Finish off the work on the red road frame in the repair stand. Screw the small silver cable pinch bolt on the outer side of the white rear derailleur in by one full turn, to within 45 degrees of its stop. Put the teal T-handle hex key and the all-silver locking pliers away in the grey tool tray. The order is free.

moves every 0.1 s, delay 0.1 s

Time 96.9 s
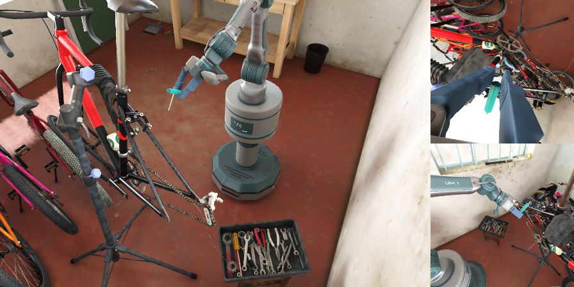C548 R466671464436571471566533433016e549608566

R546537484501492483500
R545538484501492483500
R544538483501493483500
R544538483502494483500
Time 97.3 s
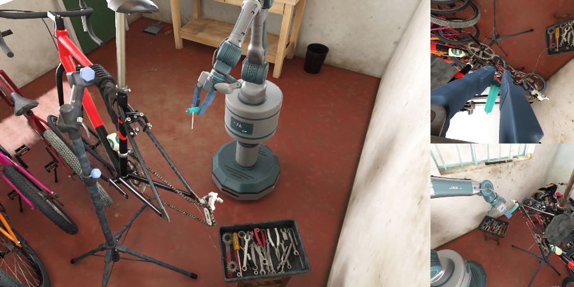C548 R485687458457584467579517441016e548609564

R544539482502494483500
R543539482501494484500
R542538481501495484500
R542538481502496484500
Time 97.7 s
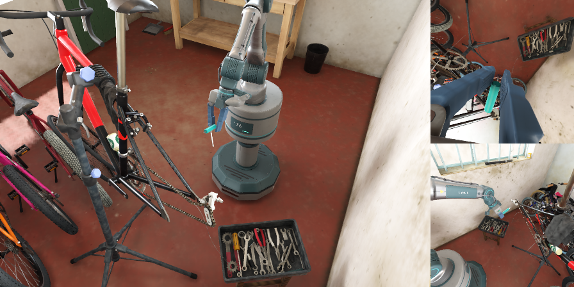C548 R503704451479592467585500448016e546610555

R541539480502496485500
R540540480501496485500
R540540480501497485500
R539539479501498486500
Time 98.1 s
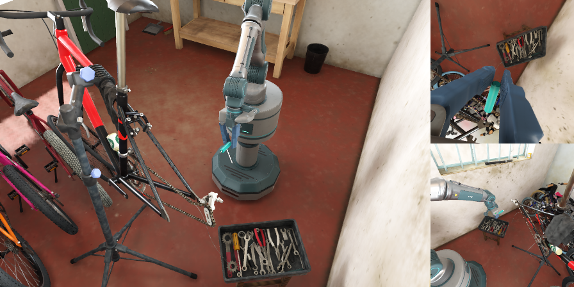C548 R520721443501595470586484452016e543613542

R538539478501499487500
R537540478501499487500
R536540477501499487500
R535540477500500488500
